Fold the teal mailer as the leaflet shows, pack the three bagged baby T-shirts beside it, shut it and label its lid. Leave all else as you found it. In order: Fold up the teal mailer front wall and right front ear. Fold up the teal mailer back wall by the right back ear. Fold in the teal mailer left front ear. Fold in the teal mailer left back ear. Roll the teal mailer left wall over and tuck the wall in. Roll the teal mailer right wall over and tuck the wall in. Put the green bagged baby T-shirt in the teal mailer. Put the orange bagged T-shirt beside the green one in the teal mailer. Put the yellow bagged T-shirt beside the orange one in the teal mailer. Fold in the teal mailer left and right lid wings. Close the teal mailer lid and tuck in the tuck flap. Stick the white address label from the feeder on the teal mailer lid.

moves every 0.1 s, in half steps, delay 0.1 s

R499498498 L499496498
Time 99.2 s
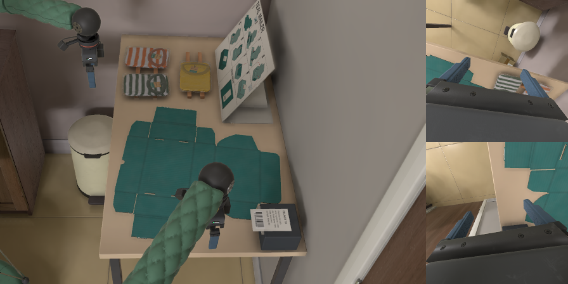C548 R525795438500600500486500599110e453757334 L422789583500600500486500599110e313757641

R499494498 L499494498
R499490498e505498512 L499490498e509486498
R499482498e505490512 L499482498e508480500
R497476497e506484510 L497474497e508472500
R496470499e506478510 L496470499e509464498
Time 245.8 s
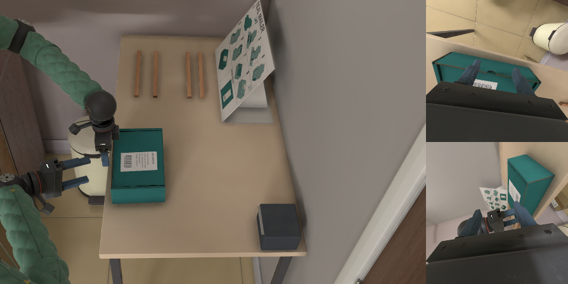C548 R437782474584517551485598491070e445732341 L444803508500600500491500600070e359765600

L561484480
L571502478e561504461
L569504480
L542500488
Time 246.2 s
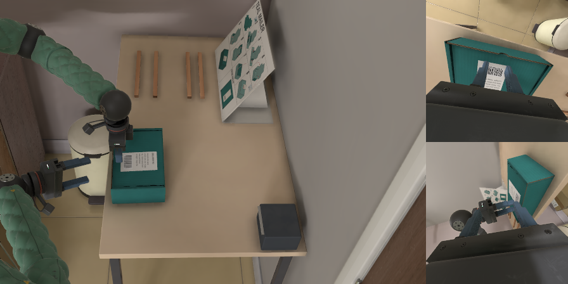C548 R438782474584517551485598491070e445733341 L458802504499600500491500600036e371765593

L510498494
hold
hold
L496506501
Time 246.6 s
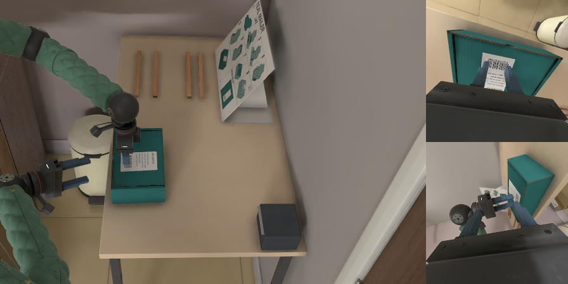C548 R437782474584517551485598491070e445733341 L459802504499600500491500600036e372765592

L493518502500498500500
L494528501
L496528499
L498516500
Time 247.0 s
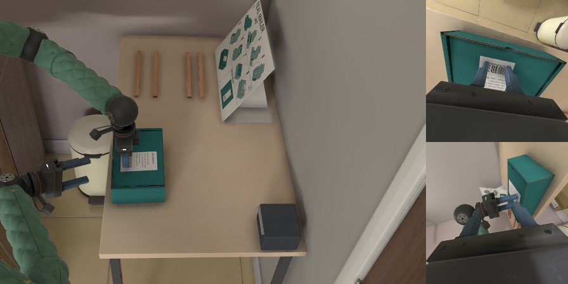C548 R437782474584517551485598491070e445733341 L459807504499600500490500599036e370766592

L498504500
L498488500
L506472499
L538472503
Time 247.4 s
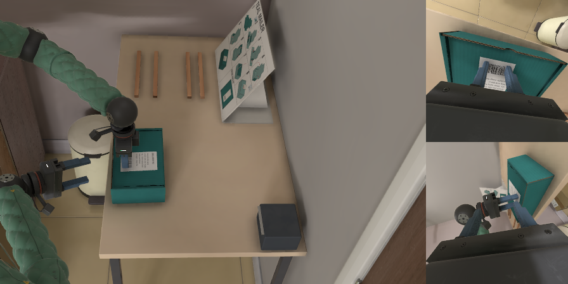C548 R437782474584517551485598491070e445733341 L459806504500600500490500599036e370767592

L563490505
L547514503
L515528499
L498520500
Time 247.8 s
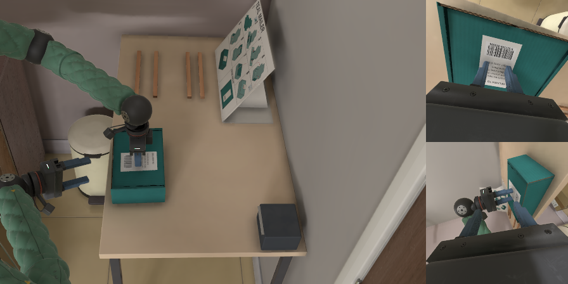C548 R438782474584517551485598491070e445733341 L469807505499600500490500599036e375766589

L496504499
L496490499
L496468501500500500534
L493438511
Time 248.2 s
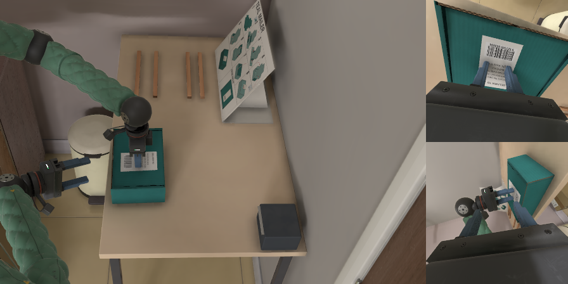C548 R437782474584517551485598491070e445733341 L469806505500600500490500599036e375766589

L487422526e508468525
L479430551
L472446573
L467460583
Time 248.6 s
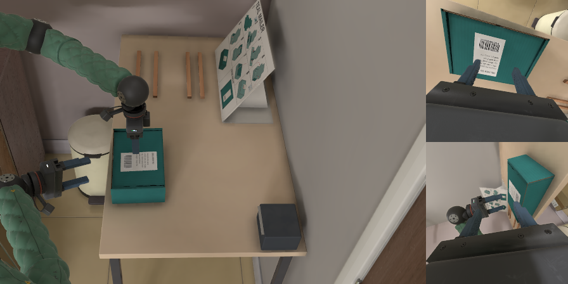C548 R437782474584517551485598491070e445733341 L465792513500600500490500599070e374760595

L469462585
L469464585
L467464583
L467464585
